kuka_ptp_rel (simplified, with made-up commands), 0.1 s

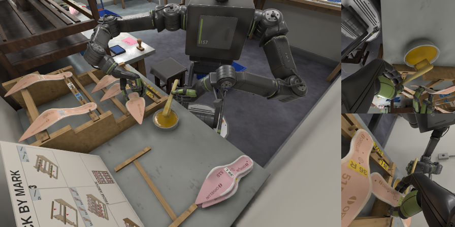R joints 67 75 -66 97 131 -74 -123, 441 -293 897, 48 33 -81, -58 81 -1, 43, tips 16 14 126, 21 71 125, 5 72 125, -10 40 66, -22 39 60. L joints 59 23 -66 109 -96 60 -2, 396 -131 906, 11 -99 -6, 28 -3 96, 4, tips 14 -38 124, 21 -55 122, 4 -59 125, -12 -55 120, -28 -65 110. Torso joints 329. Base. Camera 924 -16 1387, -65 -16 -75, -23 97 -1

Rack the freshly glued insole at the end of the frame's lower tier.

R: PTP_REL {A1 1.50, A2 0.17, A3 0.56, A4 1.58, A5 -0.92, A6 -0.40, A7 3.89}
R: GRIP(27.9)
L: PTP_REL {A1 -0.02, A2 0.05, A3 0.02, A4 0.06, A5 0.00, A6 -0.01, A7 0.01}
L: GRIP(0.0)
